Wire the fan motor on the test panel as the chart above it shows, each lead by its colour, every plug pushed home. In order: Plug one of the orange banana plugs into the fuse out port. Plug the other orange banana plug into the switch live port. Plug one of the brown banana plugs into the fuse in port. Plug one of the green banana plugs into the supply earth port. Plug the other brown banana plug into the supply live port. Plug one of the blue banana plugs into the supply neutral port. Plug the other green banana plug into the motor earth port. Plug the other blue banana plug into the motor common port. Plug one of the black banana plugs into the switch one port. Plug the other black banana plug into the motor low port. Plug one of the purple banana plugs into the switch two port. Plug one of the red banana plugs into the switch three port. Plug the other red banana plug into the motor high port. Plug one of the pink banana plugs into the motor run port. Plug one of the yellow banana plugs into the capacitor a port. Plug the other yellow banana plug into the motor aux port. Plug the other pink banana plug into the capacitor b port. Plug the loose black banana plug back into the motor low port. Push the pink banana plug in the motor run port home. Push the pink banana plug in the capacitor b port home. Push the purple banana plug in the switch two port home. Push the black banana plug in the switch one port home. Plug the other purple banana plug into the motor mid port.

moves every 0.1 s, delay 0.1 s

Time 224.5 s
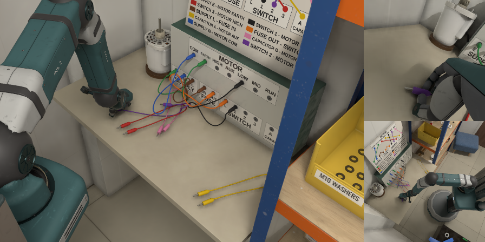C544 R448730501474595517554500584003t518533606i519558608m507543574e443599436

Rt500503498i500497498m500500498
Rt501508496i501494496m500500497
Rt500509496i501493496m500500497
Rt500509497i501492497m500500497
Rt500505499i501495499m500500497
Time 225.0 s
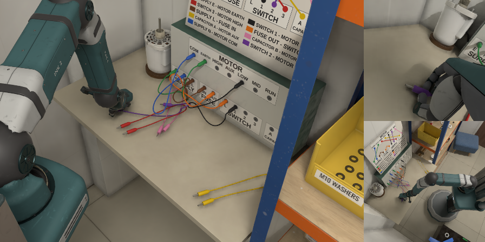C544 R448730501474595516554500584000t518535605i519557606m507543571e443599436

R500498500t500504499i501496499m500500497
R500495500t500505498i501495498m500500497
R500491501m500500497
R500489500t500503498i500497498m500500497
R500488500m500500497
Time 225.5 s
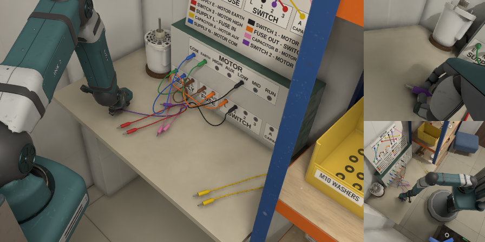C544 R448728501474595516554500584001t518535606i519557607m507544566e443596435

R500488500m500501498
R500491500m500501498
R500495500
hold
hold
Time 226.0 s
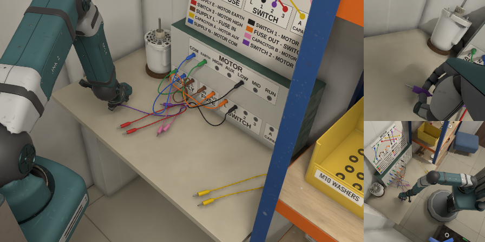C544 R448724501474595516554500584001t518535606i519557607m507545563e443592434

R491500500501499500500t500504498i501496498
R481500499501497500500t500506497i501493497
R474501497500495500500
R471501497500494500500t500508497i501492497
R469501497500494500500
